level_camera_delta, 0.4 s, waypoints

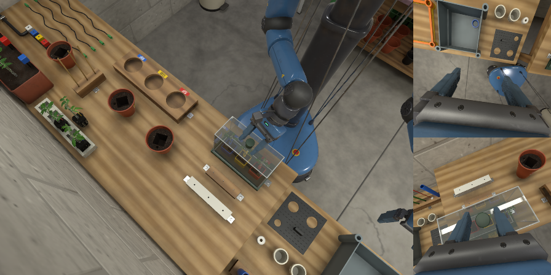R 139 783 298, -49 80 -34, -57 0 82, 51. L 537 758 28, -2 100 -1, -73 0 68, 94. Base. Camera 1790, 0 93 38, 100 0 0

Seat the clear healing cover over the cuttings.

R520462514500500500542 L500500500 B500500500
